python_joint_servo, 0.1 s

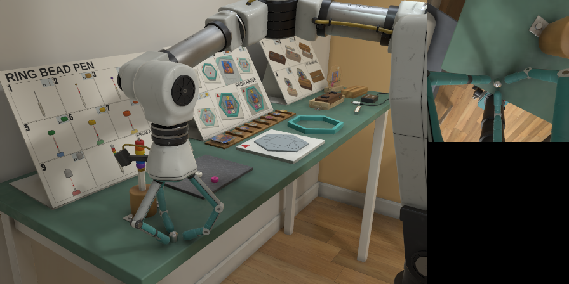R joints 104 -13 -107 83 -79 72 -7, 358 256 -15, 0 0 -100, 17 -99 0, 30, tips 0 -21 168, 18 11 168, -18 10 168. Torso joints 295. Camera -145 643 410, 68 -65 -34, -70 -72 0
arm.servo_j([1.809, -0.235, -1.872, 1.448, -1.372, 1.259, -0.114])
arm.gripper.move(0.030)
arm.move_thumb(0.000, -0.021, 0.168)
arm.move_index(0.018, 0.011, 0.168)
arm.move_middle(-0.018, 0.010, 0.168)
torso.move(0.295)

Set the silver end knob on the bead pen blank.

arm.servo_j([1.798, -0.237, -1.882, 1.447, -1.382, 1.248, -0.112])
arm.gripper.move(0.029)
arm.move_index(0.018, 0.010, 0.167)
arm.move_middle(-0.019, 0.010, 0.168)
